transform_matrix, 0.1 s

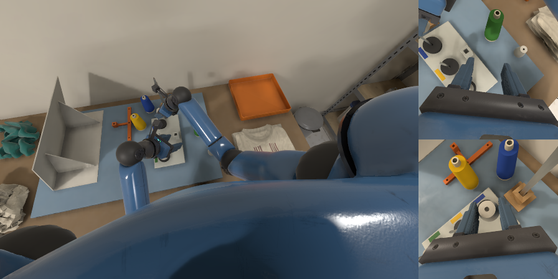R 584 103 135, 36 53 -77, 82 -57 -1, 40. L 389 64 174, 40 -50 -77, -79 -62 -1, 54. Base. Camera 79 0 792, 41 -12 -90, -27 -96 1
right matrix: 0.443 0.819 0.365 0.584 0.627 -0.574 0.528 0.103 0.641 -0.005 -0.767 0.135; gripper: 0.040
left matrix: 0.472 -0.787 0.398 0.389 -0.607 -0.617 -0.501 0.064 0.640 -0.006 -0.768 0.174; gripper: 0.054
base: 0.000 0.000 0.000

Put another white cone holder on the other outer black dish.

right matrix: 0.437 0.819 0.372 0.583 0.629 -0.574 0.525 0.115 0.644 0.005 -0.765 0.135; gripper: 0.034
left matrix: 0.472 -0.787 0.398 0.389 -0.607 -0.617 -0.501 0.065 0.640 -0.006 -0.768 0.174
